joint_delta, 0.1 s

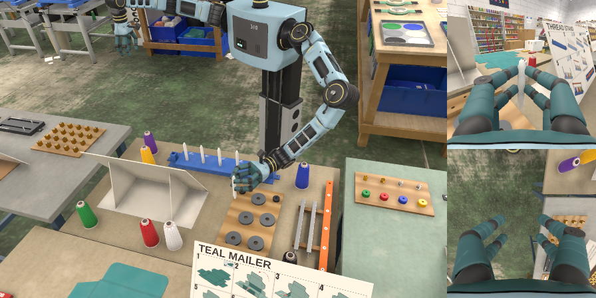R joints 115 80 -98 90 94 -106 -21, 435 -480 410, 0 0 -100, 86 51 0, 49, tips 19 -33 131, 19 33 131, -19 33 131, -19 -33 131. L joints 48 64 -107 91 -79 -60 -114, 530 319 165, 98 -19 -1, -19 -98 0, 6, tips 18 11 130, 19 -11 131, -19 -12 131, -19 11 131. Torso joints 830. Base. Camera 1046 900 968, -49 -59 -64, -73 68 -7

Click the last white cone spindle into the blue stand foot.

R500499500499500500500501t500500500i500500500m500500500r500500500 L461510489585491447432494t500480490i500535477m500534478r500465476 B500500500
